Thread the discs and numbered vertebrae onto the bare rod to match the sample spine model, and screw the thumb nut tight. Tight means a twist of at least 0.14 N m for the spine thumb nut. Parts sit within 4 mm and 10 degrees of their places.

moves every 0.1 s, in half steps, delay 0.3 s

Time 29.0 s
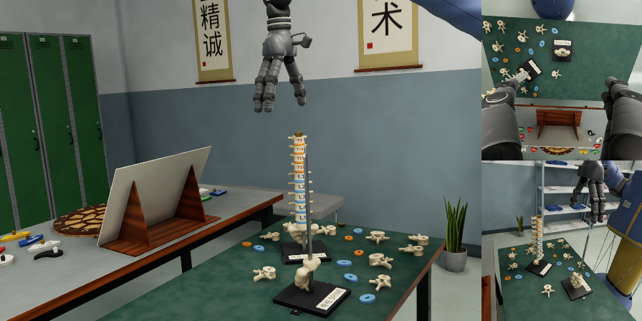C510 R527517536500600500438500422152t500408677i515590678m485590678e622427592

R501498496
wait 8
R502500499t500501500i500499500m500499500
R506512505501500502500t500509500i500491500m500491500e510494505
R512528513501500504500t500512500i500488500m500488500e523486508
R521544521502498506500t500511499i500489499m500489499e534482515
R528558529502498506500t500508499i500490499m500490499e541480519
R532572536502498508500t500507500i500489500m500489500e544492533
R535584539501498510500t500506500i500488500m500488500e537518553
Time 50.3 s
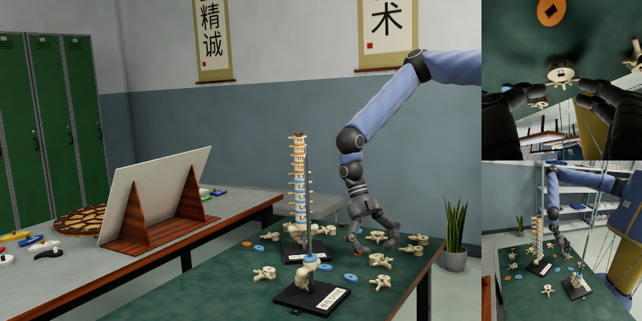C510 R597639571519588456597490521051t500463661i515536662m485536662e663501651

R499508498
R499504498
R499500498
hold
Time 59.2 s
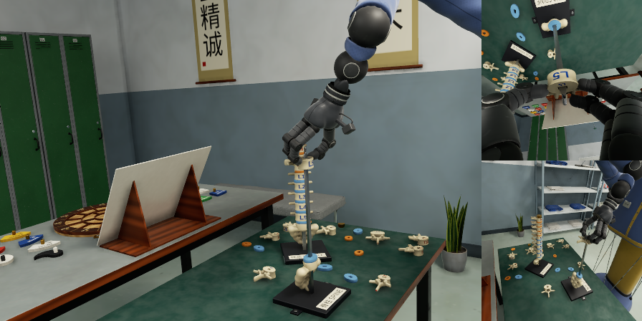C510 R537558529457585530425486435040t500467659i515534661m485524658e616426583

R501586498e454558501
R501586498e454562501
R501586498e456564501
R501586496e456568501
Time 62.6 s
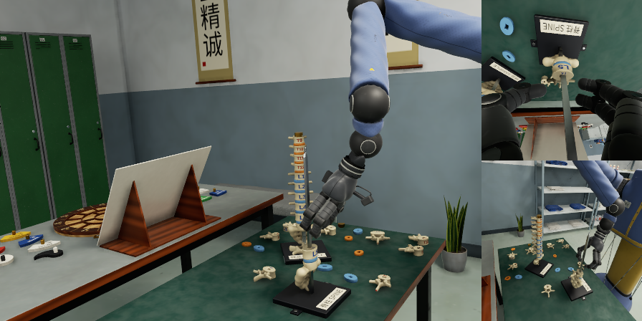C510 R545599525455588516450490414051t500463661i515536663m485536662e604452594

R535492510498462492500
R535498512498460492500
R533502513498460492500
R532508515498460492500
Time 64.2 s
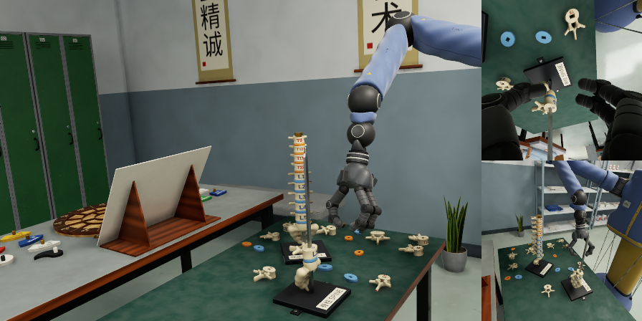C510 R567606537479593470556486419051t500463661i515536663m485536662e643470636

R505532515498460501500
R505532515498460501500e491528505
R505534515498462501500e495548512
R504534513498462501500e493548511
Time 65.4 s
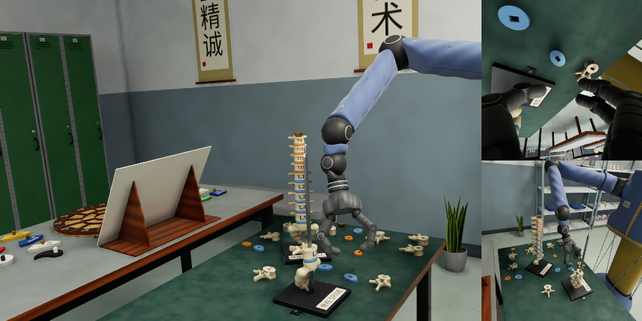C510 R570629547509591459599486490051t500463661i515536663m485536662e635488636

R500518500501486502500e486520494
R499510498501492502500
hold
R501500498
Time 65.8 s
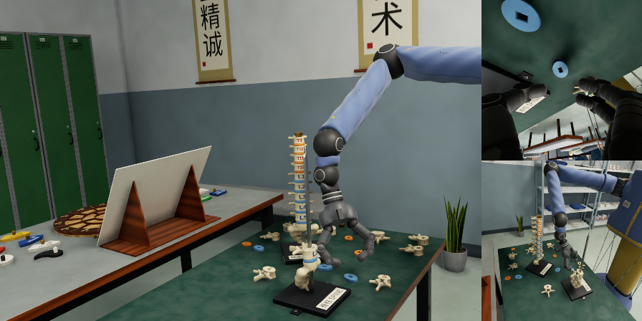C510 R570636549516590460599487509051t500463661i515536663m485536662e631494635

hold
hold
hold
R499506498t500508498i500492498m500495498
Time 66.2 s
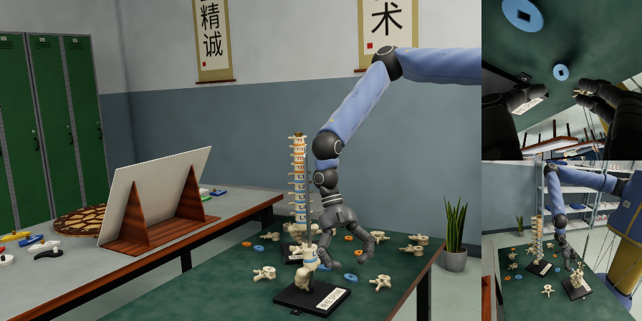C510 R570638548516590461599487512051t500463661i515536663m485536662e630495635

R499516498500498500500t500510498i500490498
R501530498i500491498
R501540498t500501499i500496499m500495499
R501536498t500501500m500495500
R499522498t500502499i500499499m500499499
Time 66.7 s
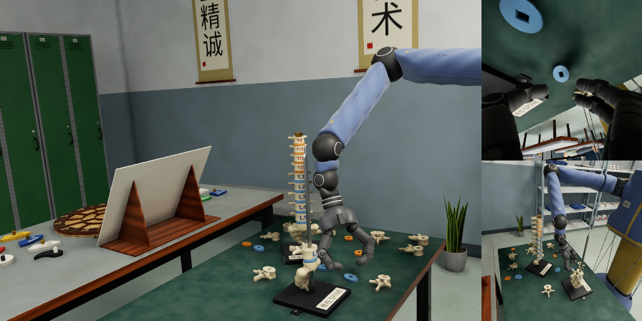C510 R570640549516590461598487512038t500470659i515529661m485532660e629497634

R499510498t500501500i500499500m500497500
R501506498t500500499i500498499m500499499
Rt500499500i500499500m500498500
R499500498t500501500i500499500
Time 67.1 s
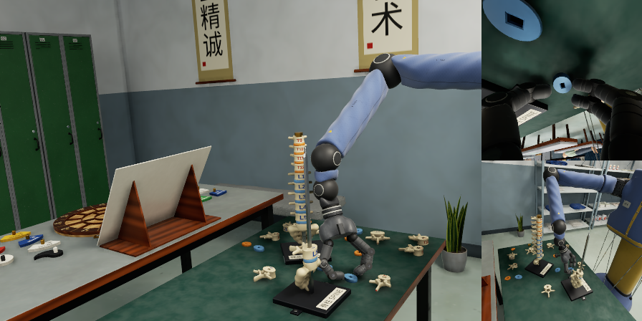C510 R570647548517590461598487512032t500473659i515526660m485528660e628502634

Rt500503499i500498500m500498500
Rt500500501i500501501m500500501
hold
hold
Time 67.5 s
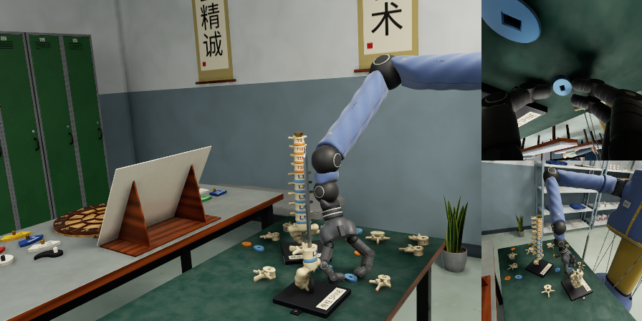C510 R570648548517590461598487512031t500473658i515525659m485526660e628502634

Rt500504500i500496501m500495500
R501500498
Rt500504500m500495500
Rt500498500i500501500m500495500
Ri500501500m500495500
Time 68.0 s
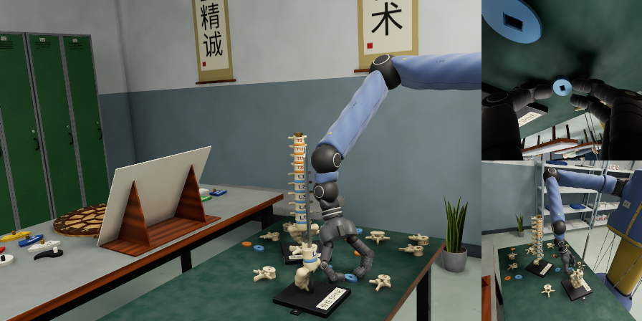C510 R570648549517591461598487512026t500475659i515524660m485523660e628502634

Rt500501499i500498500m500499500
Rt500503499i500497500m500500499
hold
Rt500503499i500496500m500499499
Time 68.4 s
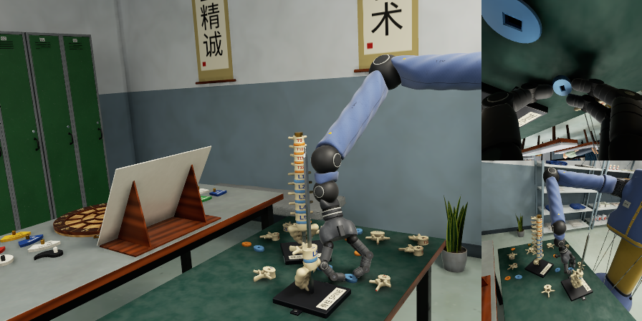C510 R570648548517591461598487512025t500474659i515525659m485518660e628502634

hold
hold
Rt500503499
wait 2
R501498496
R501494496
R501488498
R499480498t500502499
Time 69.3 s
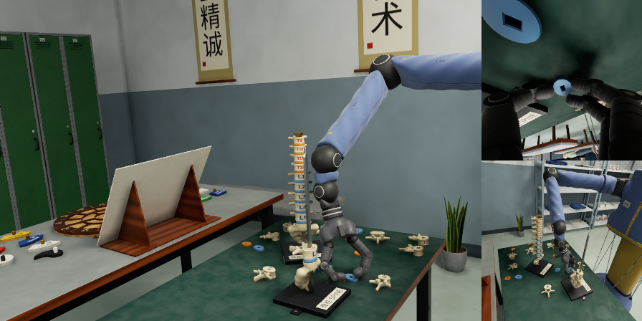C510 R570648549517591461598487512023t500476659i515524660m485518659e628502634

R499468498e504476501
R499456496500502500500
R499438496500508500500
R498420494500514500500
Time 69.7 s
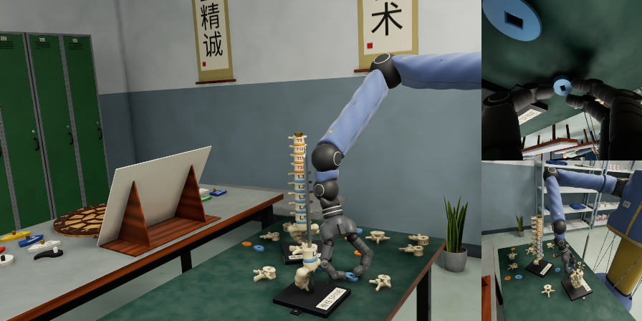C510 R570645548516590461598488512023t500476659i515524661m485518659e628499634

R496402493500520500500
R491390490498524499500e547450517
R488388487496526499500e549450516
R485388484496528499500i500496498e548456514
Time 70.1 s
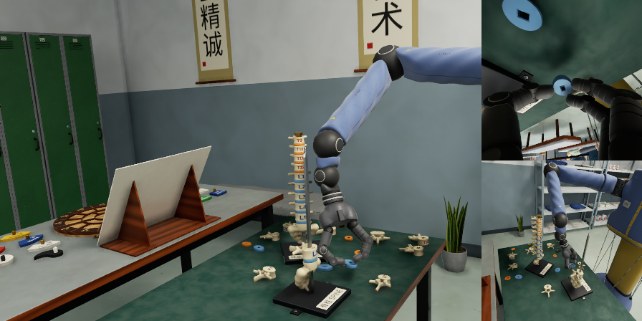C510 R570631548513591460599488505023t500476659i515524661m485518659e635491637

R484388482496528499500t500503499i500495498e548462514
R486388481495530497500m500499500e548464513
R486386483495532497500e550462512
R491386484497532497500e549460510
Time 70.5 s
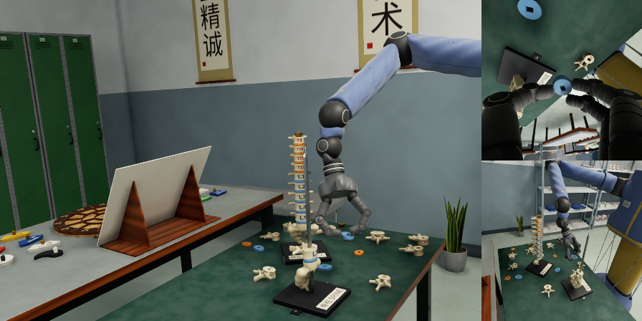C510 R567608546505590456598488486023t500476659i515524660m485518659e646480640

R491386486497532497500e546460507
R493386485499530498500e542456502
R491386486501530498500e539452498
R491386484501532498500e532448490
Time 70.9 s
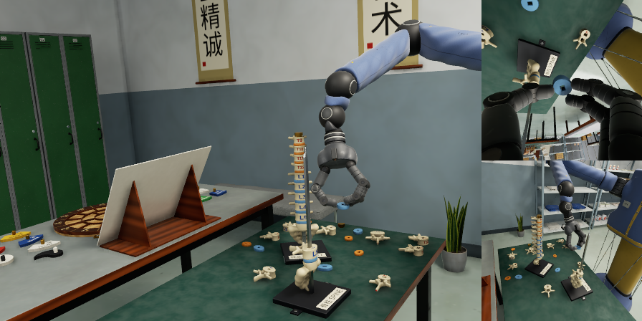C510 R564585543496589455592486464022t500476659i515524660m485517659e655471642

R484386482503532497500
R479388479503530497500
R467394475503530497500e496442472
R455402470504528499500e480440462
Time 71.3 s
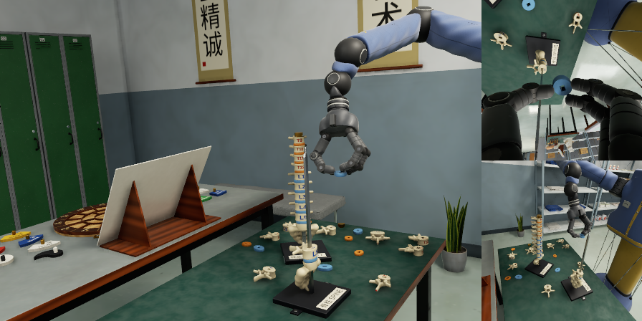C510 R562561541487590457581485443022t500476659i515524660m485517659e662459640

R437420459504526499500
R423444453504526499500
R423478455504522499500
R436504461502516501500e439496466
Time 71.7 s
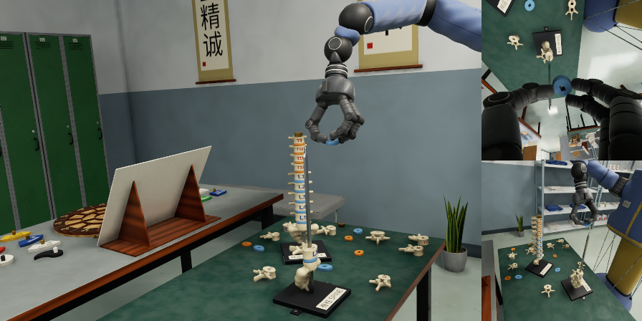C510 R554540536480591464567486427022t500476659i515524660m485517659e657446632

R458520473501510502500e459508483
R477522486499506502500
R491518492
R499512496501502502500t500502499m500501500
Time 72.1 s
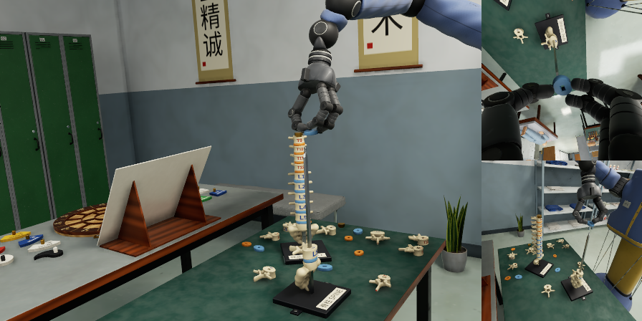C510 R539537528476592469556487418022t500476659i515524660m485517659e644444624

Ri500496498
hold
hold
hold
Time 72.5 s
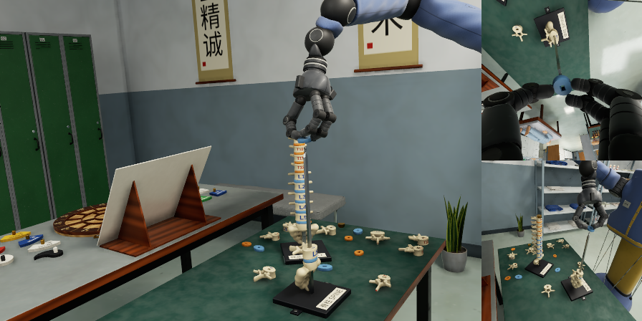C510 R538541527475592469554487417022t500476659i515524660m485517659e642446624

hold
R499506496498498501500
R497512497498494501500
R499512498
R499510498
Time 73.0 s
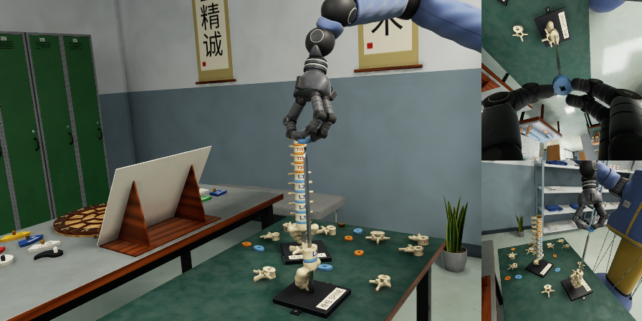C510 R537541526474591469554487417023t500476659i515524660m485518659e642446624

R501510496
R501512496
R501514498
R501518498
